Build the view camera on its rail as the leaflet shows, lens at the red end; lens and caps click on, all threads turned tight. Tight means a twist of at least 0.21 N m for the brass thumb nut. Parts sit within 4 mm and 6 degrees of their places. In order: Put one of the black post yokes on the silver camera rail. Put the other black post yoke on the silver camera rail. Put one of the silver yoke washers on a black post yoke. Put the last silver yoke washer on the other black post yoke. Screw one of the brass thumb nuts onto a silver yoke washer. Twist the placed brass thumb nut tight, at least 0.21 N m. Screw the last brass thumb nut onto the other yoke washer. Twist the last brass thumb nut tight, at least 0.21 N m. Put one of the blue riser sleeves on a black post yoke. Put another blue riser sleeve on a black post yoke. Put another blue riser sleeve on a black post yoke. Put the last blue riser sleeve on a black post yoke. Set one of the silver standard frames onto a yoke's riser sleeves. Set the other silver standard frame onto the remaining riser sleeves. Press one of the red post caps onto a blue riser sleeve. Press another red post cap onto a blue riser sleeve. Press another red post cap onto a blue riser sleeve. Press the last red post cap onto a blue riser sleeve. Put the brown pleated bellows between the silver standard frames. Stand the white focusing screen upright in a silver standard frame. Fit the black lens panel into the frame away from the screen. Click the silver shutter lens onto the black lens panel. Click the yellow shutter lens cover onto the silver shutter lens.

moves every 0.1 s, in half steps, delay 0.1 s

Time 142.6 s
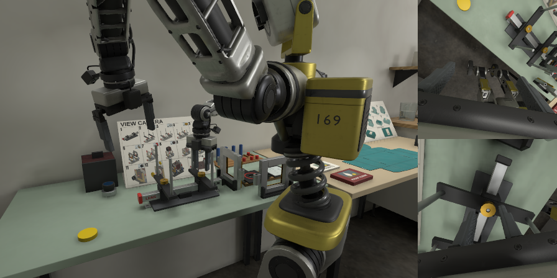C514 R494585471499600500584501446040e550515513 L454536390504597526561477576110e480460314

R528448583491518501500
R536454603493524502500
R538464615494530500500
R539474619494536498500
R536482620497540497500
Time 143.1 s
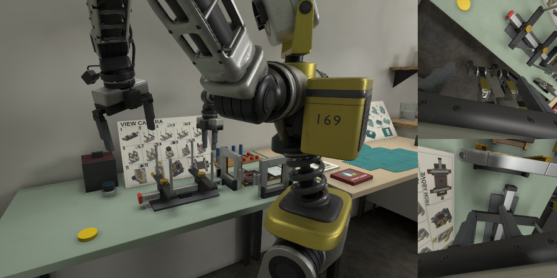C514 R503573497498600494571497429040e570509520 L454536390504597526561477576110e480460314

R535490622498544495500e548492503
R532498625500548496500e533494502
R528506626503550497500e521500501
R523514626506550496500e504504500
R519522627506550496500
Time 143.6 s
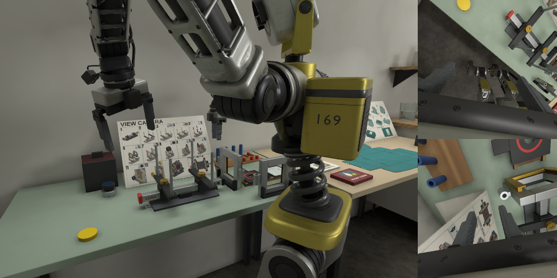C514 R511572530498600494534495406040e582508521 L454536390504597526561477576110e480460314

R512532622508548496500
R508542610508542496500
R505550579507530498500
R501550548507518498500
R499534521504508500500
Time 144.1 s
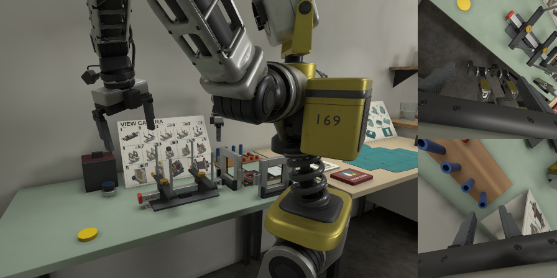C514 R515582558500600499498499400040e575512521 L454536391504597526561477576110e481460314

hold
hold
hold
hold
hold
R500522500500500500494
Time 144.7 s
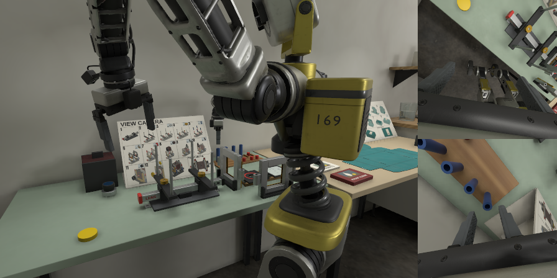C514 R514585559500600500496500400040e573514521 L454536390504597526561477576110e481460314

R498544499
R498552499
R500548500
R500538500
R500526500
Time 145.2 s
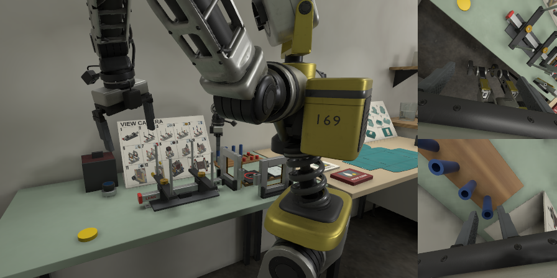C514 R514594559500600500496500400034e571519520 L454536390504597526561477576110e481460314

R500512500
R500504500
hold
hold
R500500500500500500466
hold
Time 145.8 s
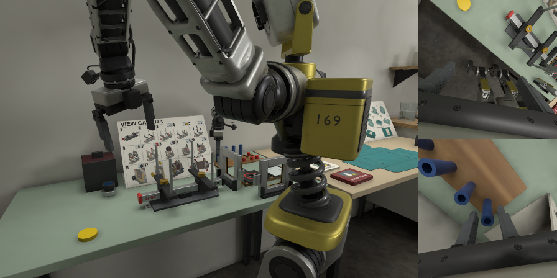C514 R514598559500600500496500400034e570520519 L454536390504597526561477576110e481460314

hold
hold
R500484500
R500456500
R499424491500496500500
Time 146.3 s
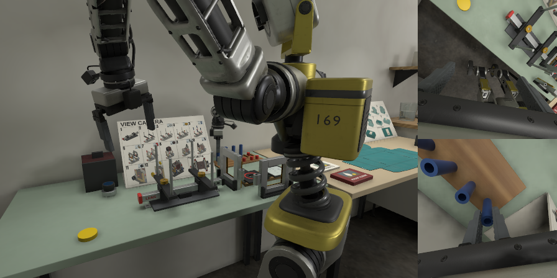C514 R514596559500600500496500400018e570520519 L454536390504597526561477576110e481460314

R499400474498488499500
R492390452498480499500
R480394433496474500500
R464408418496470500500e500456500
R451420409496468499500
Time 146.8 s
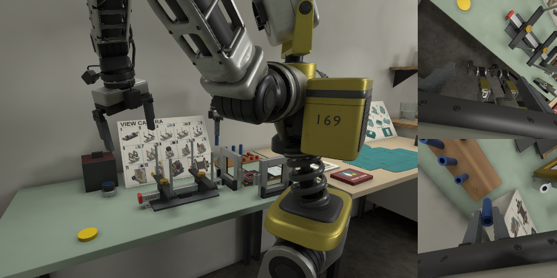C514 R511569548499600499512499401018e578509521 L454536390504597526561477576110e481460314

R440432405498468499500
R431444404497470501500
R424452405497474501500
R423458405500476500500
R418464405500476500500
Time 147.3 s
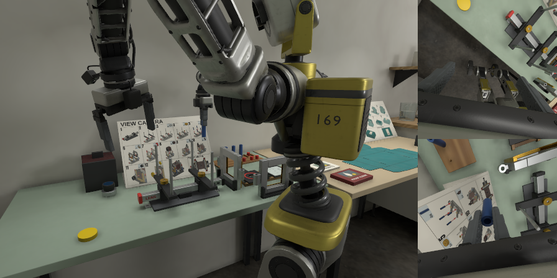C514 R493553523500600497538497408018e567501519 L454536390504597526561478576110e481460314

R416470404500478500500
R414474406499480502500
R414476406501482503500
R413480407502482501500
R411486407502484501500
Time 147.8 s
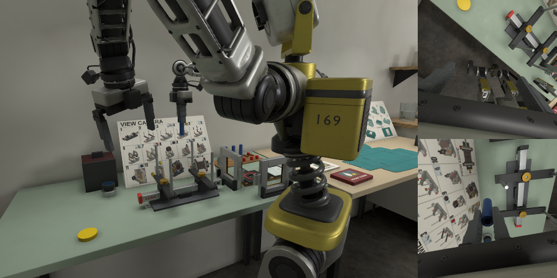C514 R470545497500600498555498417018e544496509 L454536390504597526561478576110e481460314

R416492411502486501500
R424500418504488501500
R440512437501492503500
R465524463501496503500
R484522485
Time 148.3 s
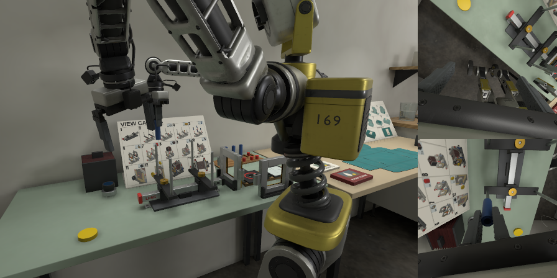C514 R451545476500600499564499423018e523496488 L454536390504597526561478576110e481460314

R495512496
hold
hold
hold
R499504502
R500508504
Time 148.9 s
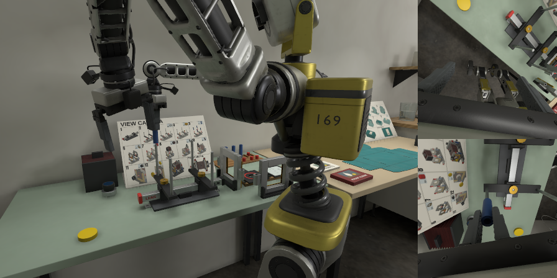C514 R450548475500600500564500423018e521498486 L454536390504597526561477576110e481460314

R501512503
R499514502
R500510500
R500504500
hold
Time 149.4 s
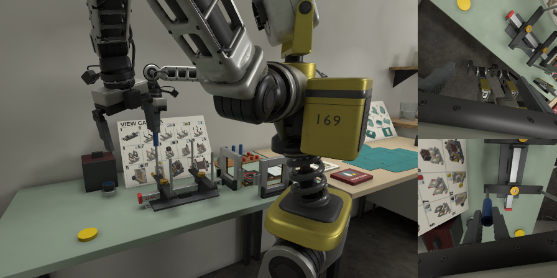C514 R450551475500600500564500423018e521499487 L454536390504597526561477576110e481460314

hold
R500524500
R500550500
R500564500
R500566500
R500566500
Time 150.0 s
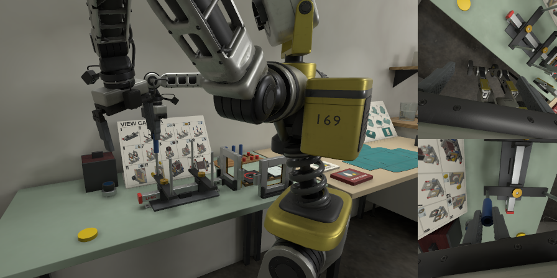C514 R450559475500600500564500423018e521503487 L454536390504597526561477576110e481460314

R500566500
R500566500
R500564500
R500550500
R500534500
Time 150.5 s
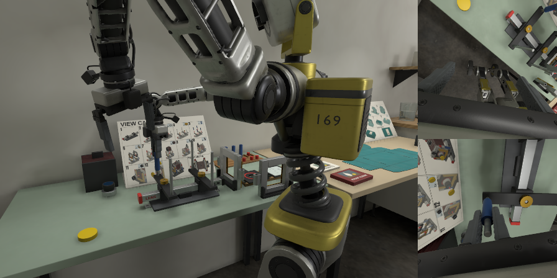C514 R450577475500600500564500423018e520513487 L454536390504597526561477576110e481460314

R500516500500498500500
hold
hold
R500502500500500500518
hold
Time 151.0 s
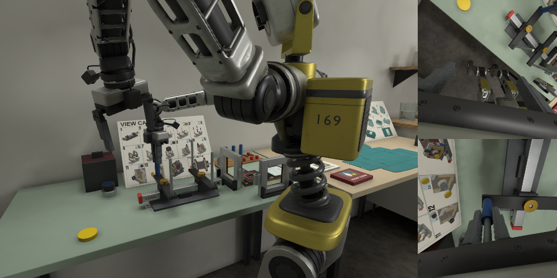C514 R450582475500600500565500424018e520515486 L454536390504597526561477576110e481460314

hold
hold
R500494500
R500472500
R501450503
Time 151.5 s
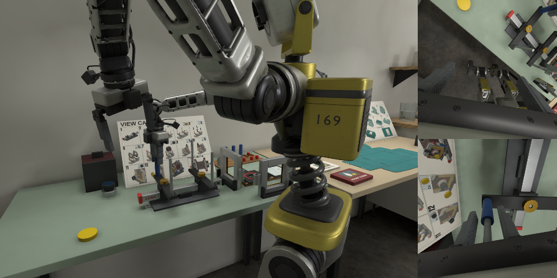C514 R450581475500600500565500424036e520515486 L454536390504597526561477576110e481460314

R508442507500502500500
R517448517
R536460539498504499500
R556468562496508499500
R571476578496510499500
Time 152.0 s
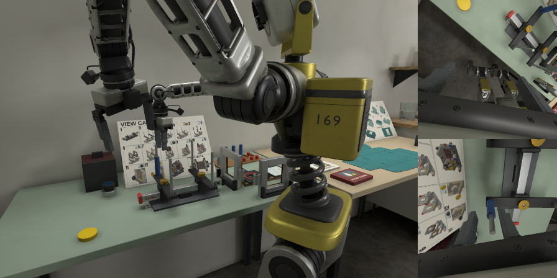C514 R455568481500600499563500422036e525508493 L453536390504597526561477576110e481460314

R579482585498512499500e581480573
R583488587498514499500
R582492589498516499500
R582496589499518497500
R580498590499520497500
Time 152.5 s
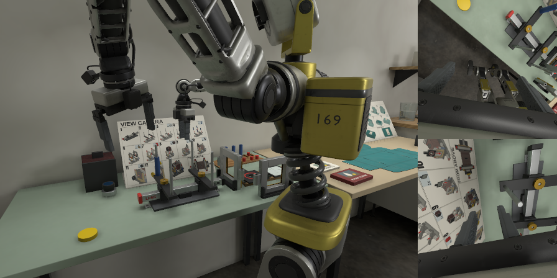C514 R477564505499600497552498415036e547504512 L454536390504597526561477576110e480460314

R580500590499522497500
R579502592500522500500
R578506593500524500500
R578510593501526498500
R576516593501526498500
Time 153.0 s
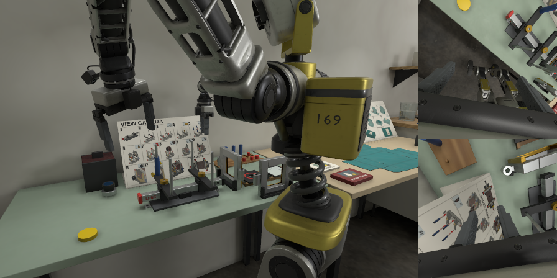C514 R499565529499600497533497406036e568505520 L454536390504597526561477576110e480460314

R572520591503526499500
R570528593503528499500
R567536594503528499500
R562548590503528499500e516512504
R553556580503526499500
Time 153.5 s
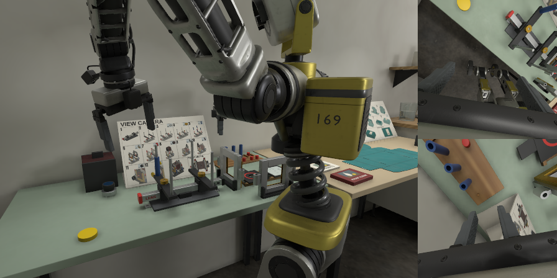C514 R518572554500600498508498400036e581508521 L454536390504597526561477576110e480460314

R536558556503518499500
R520558531503510499500
R508536514
R500512504
hold
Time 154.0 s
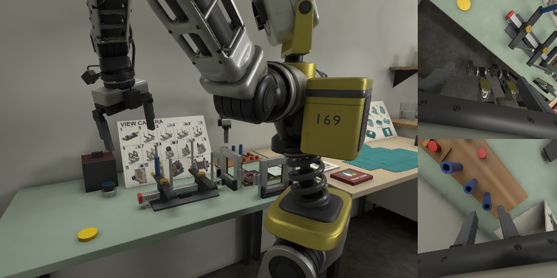C514 R525585565500600500496500400036e580513521 L454536390504597526561477576110e481460314

hold
hold
hold
R500520500500500500497
R500542500
R500554500
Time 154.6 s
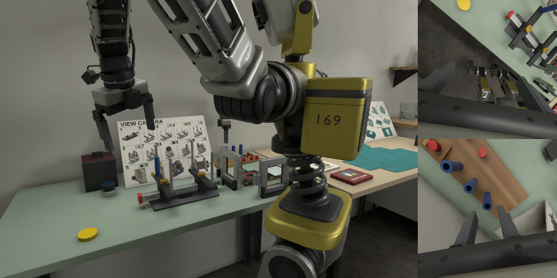C514 R525586565500600500496500400033e579514521 L454536390504597526561477576110e480460314

R500550500
R501538498
R502524501
R500512500
hold
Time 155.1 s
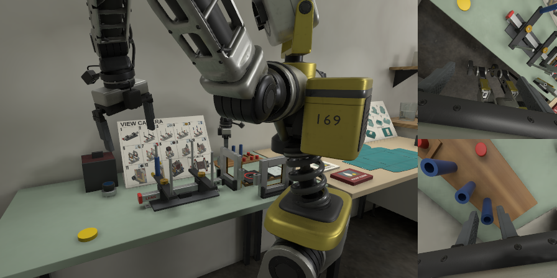C514 R525597565500600500496500400033e577519520 L454536390504597526561477576110e480460314

hold
R500500500
R500500500500500500467
hold
hold
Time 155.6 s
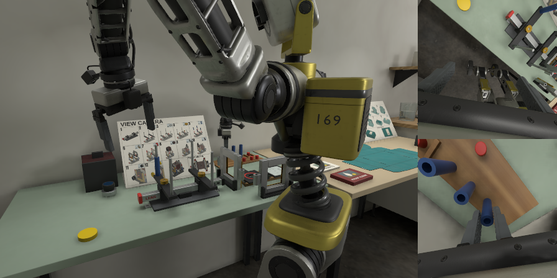C514 R525598565500600500496500400018e576519520 L454536390504597526561477576110e480460314

hold
R500496500
R500474500
R498448499
R492428486500496500500
R484420468500488500500
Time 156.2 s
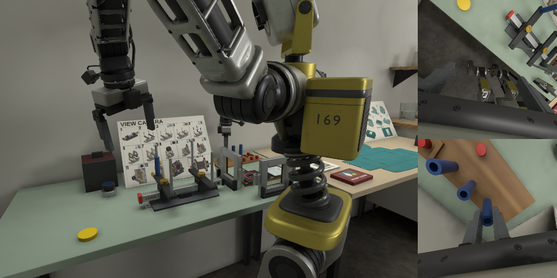C514 R525593565500600500496500400018e578517521 L454536390504597526561477576110e480460314

R472420445498478499500
R461424423498470499500
R454432412497466501500
R450442406497464501500
R447448403498460499500e477472498
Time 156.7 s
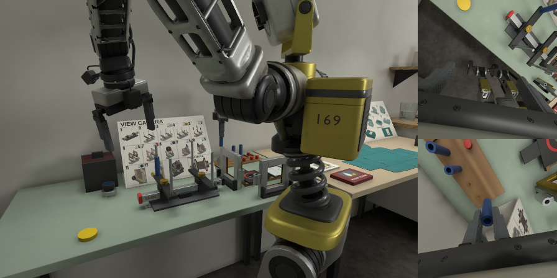C514 R517572549500600500517500401018e583508521 L454536390504597526561477576110e480460314

R445452402498460499500
R445454402500460500500
R445456402499460502500
R445456402500460500500
R445454402500462500500
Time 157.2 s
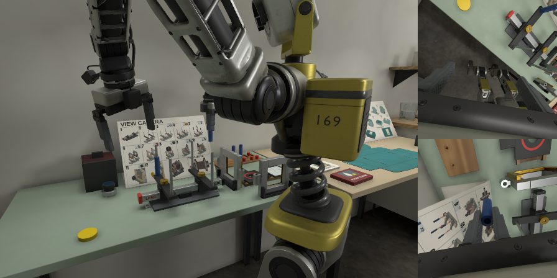C514 R502559523500600500552500415018e574502521 L454536390504597526561477576110e481461314

R443454402500462500500
R444456404500464500500
R452464418500470500500
R461476434500476500500
R474494456500484500500
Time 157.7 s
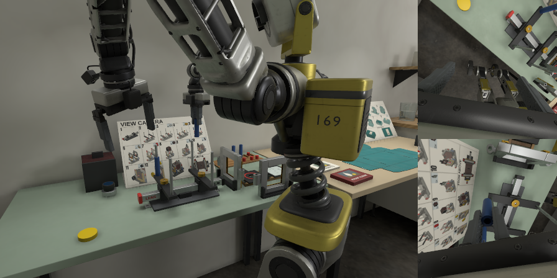C514 R487547497500600500577500437018e557496515 L454536390504597526561477576110e481461314

R486510475500492500500
R495512492
hold
R500502500
hold
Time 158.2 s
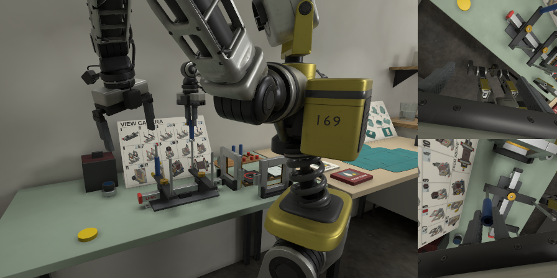C514 R483548491500600500582500443018e552496513 L454536390504597526561477576110e481461314

hold
R502500501500498500500
R502502501
R500508500
R500512500
R500514500
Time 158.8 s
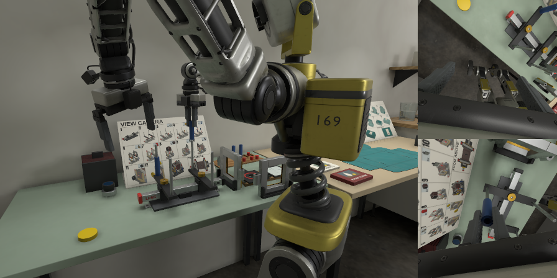C514 R484549491500600500583500444018e552497513 L454536390504597526561477576110e481461314

R502510501
hold
R500500500
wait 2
R500524500e499506502
R500550500e499514502
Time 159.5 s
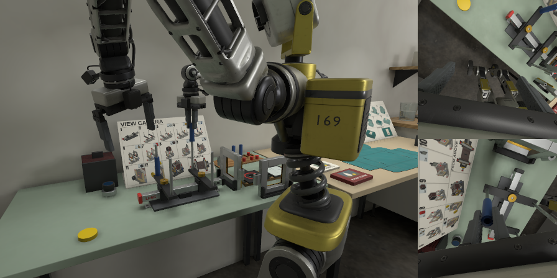C514 R484551491500600500583500444018e552497514 L454536390504597526561477576110e481461314

R500564500
R500566500
R500566500
R500568500
R500566500
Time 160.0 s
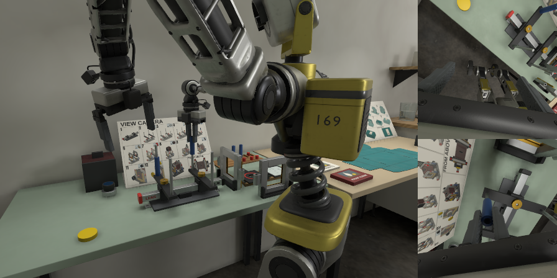C514 R484567491500600500583500444018e551504514 L454536390504597526561477576110e481461314

R500564500
R500550500
R500532500
R502514501
R500504500
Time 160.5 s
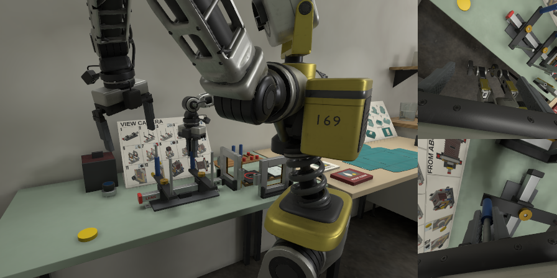C514 R484581491500600500583500444018e550511514 L454536390504597526561477576110e481461314

hold
hold
R500502500500500500518
hold
hold
hold
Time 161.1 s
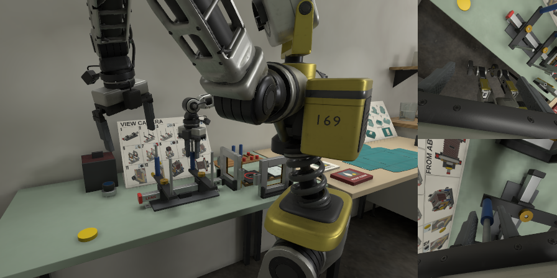C514 R484582491500600500583500444036e550511514 L454536390504597526561477576110e481461314

R500484500
R500460500
R502446505499502502500
R510450512499506502500
R524464533499512502500
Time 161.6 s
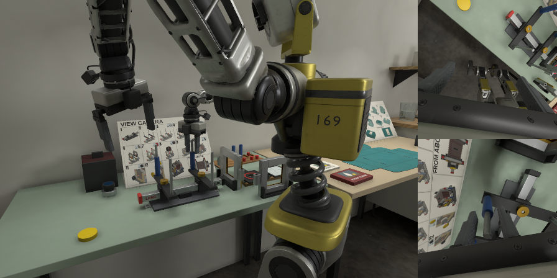C514 R484575491500600500582500443036e551508514 L454536390504597526561477576110e481461314

R542480559500522506500
R558494579500532511500
R568500592500540513500e602498525
R573506596498542512500e604502518
R573508596498544512500e605508510
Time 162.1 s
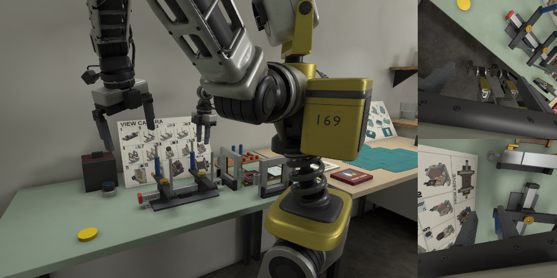C514 R496570508493600501566506425036e571506520 L454536390504597526561477576110e481460314

R575510597498544512500e600508501
R575510597498544512500
R576510595497546514500
R576510595495546513500
R576512595495544513500
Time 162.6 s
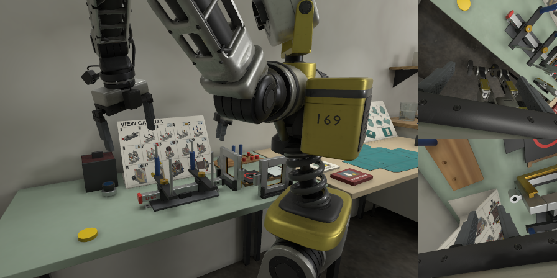C514 R516572534481598504529509405036e597508520 L454536390504597526561477576110e480460314

R576512595495542513500
R577514595493540512500
R577516595494540511500
R572520591496538511500
R568526587496534511500
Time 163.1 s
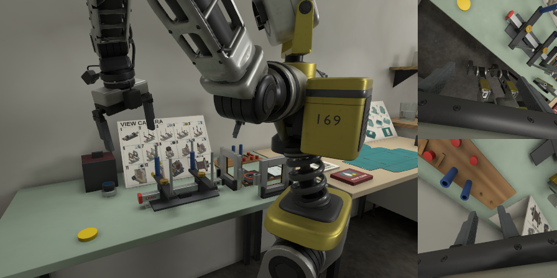C514 R537576560472596507489504401036e612510516 L454536390504597526561477576110e480460314

R552532571497526507500
R531538548499516504500
R512532526499508502500
R505516510
hold
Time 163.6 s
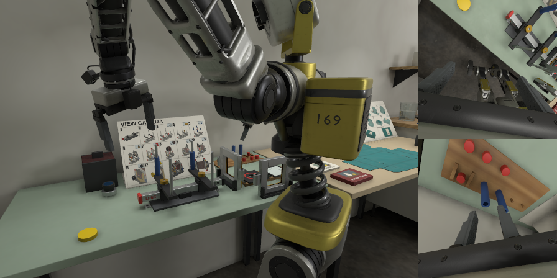C514 R549584576468594511469500405036e611513516 L454536390504597526561477576110e480460314

hold
R498500499
hold
hold
R496500499
hold
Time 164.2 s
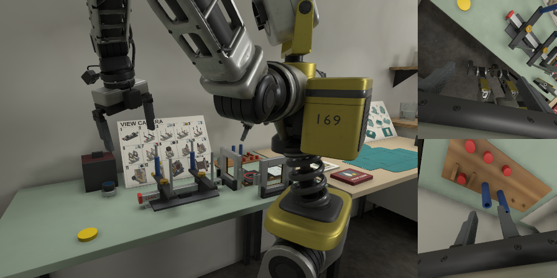C514 R549585576468594511468500405036e611513516 L454536390504597526561477576110e480460314

hold
hold
R496522500500500500497e490498505
R492542504
R490550505
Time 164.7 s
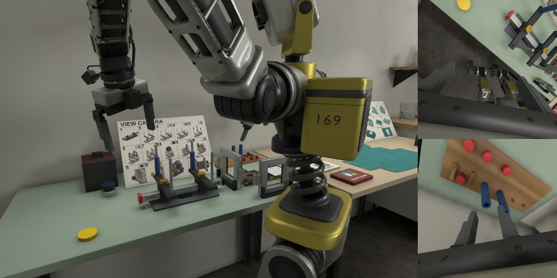C514 R549587576468594511468500405033e610513517 L454536390504597526561477576110e481460314

R490548503
R492538504
R495526502
hold
R500502500
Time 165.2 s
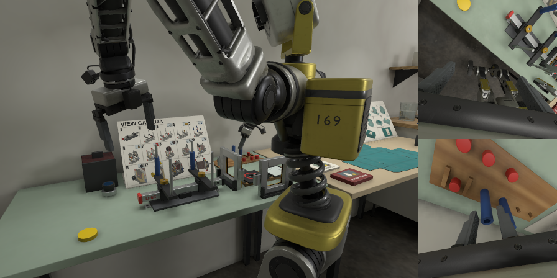C514 R546598577468594511468500405033e604516518 L454536390504597526561477576110e481460314

R502500501
hold
R500500500500500500467
hold
hold
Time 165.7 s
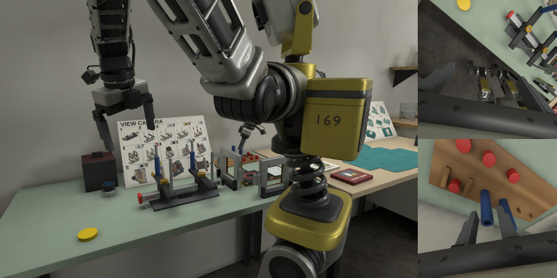C514 R546598577468594511468500405031e603517518 L454536390504597526561477576110e481460314

hold
R500496500
R500474500
R500448496500496500500
R496436477500488496500
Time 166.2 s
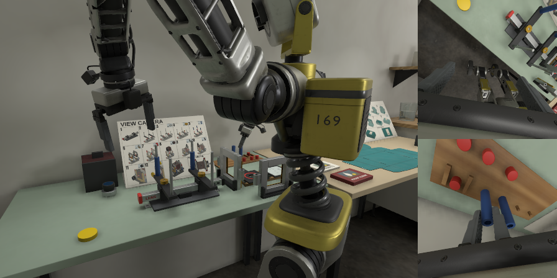C514 R546594577468594511469500405019e604516518 L454536391504597526561477576110e481460314

R490436453501476492500
R479436426502460488500
R473438402502446484500
R471444391502436484500
R468450386501432485500
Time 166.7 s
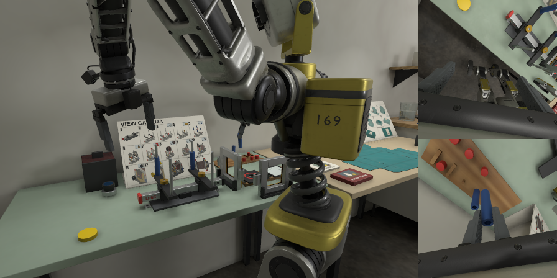C514 R541577559475597503503504400019e612510516 L454536390504597526561477576110e481460314

R466456385499430485500
R465458384499428487500
R463460383496426488500e470486510
R463460382495426490500e459480512
R461462381492426493500e451486516
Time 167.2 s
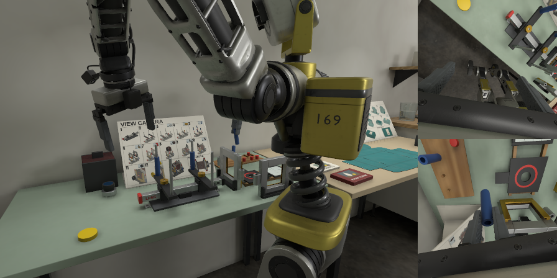C514 R532565528489599491564500423019e610508517 L454536390504597526561478576110e480460314

R461462383491428495500e439486515
R459464382489428494500
R458464384489428496500
R458466384488430498500
R460466385487432500500
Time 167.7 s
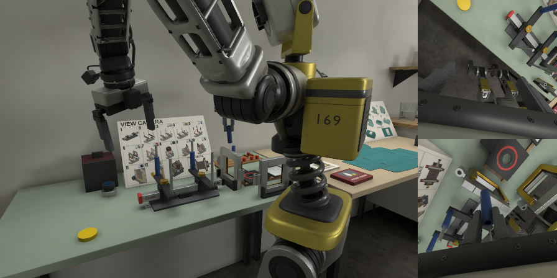C514 R521555497504598481598492481019e592503521 L454536390504597526561477576110e480460314

R460466385487434501500
R458468384484436503500
R458472384484438503500
R459476388486442503500e392486468
R461482398486450503500
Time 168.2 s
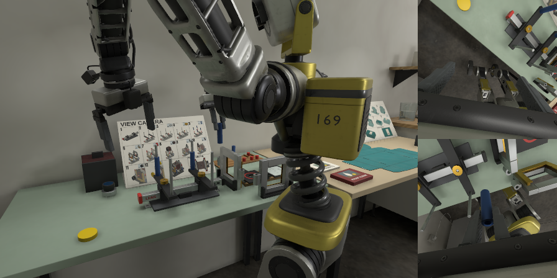C514 R510547465517595475591495541019e565500519 L454536390504597526561478576110e481460314

R467492413489460502500
R479508443493474502500
R490520470495488502500
R496516488497496501500
R499506497
